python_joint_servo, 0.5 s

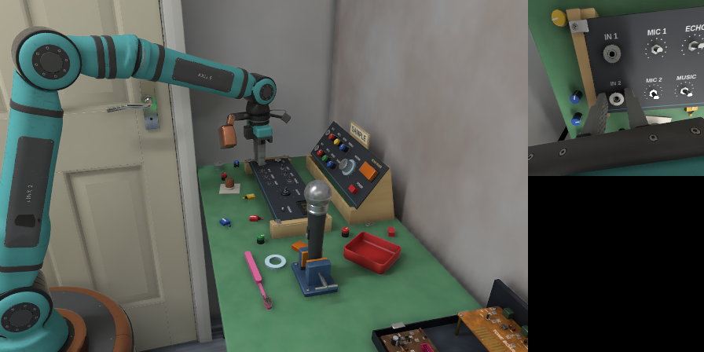R joints -38 14 96 0 70 -166, 631 445 55, 0 0 -100, 41 -91 0, 26. Camera 730 -729 571, -7 90 -44, 100 7 -1
arm.servo_j([-0.663, 0.245, 1.672, -0.002, 1.219, -2.897])
arm.gripper.move(0.026)

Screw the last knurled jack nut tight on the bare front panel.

arm.servo_j([-0.663, 0.246, 1.670, -0.003, 1.222, -2.843])
arm.gripper.move(0.000)
